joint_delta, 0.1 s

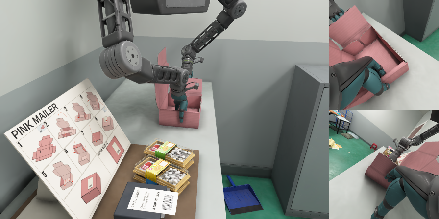R joints -31 66 -29 107 -80 58 57, 100 -293 881, -10 18 -98, -50 84 20, 96, tips 16 -12 123, 21 106 124, 4 104 125, -12 107 121. L joints -30 23 -75 103 -30 -58 22, -74 -14 834, -17 30 -94, -44 83 34, 5, tips 18 -36 123, 23 -55 123, 5 -56 122, -12 -56 119. Torso joints 577. Base. Camera -717 851 1358, 60 -69 -40, -75 -66 1

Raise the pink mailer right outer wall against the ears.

R496504500510497495507499t499505501i500491502m500494500r500494500 L504495503484504494496496t502466482i497516493m500504499r500499501 B500500500
